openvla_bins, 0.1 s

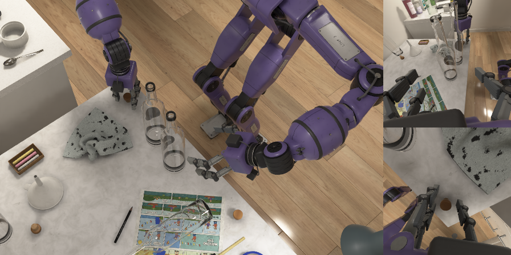R -227 -106 1805, 1 52 85, -99 -12 8, 52. L 37 56 1501, -76 -9 64, 47 -76 45, 128. Camera 1526, -1 -52 -86

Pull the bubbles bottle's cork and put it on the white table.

128 126 124 128 128 128 104 128 128 128 128 128 128 255
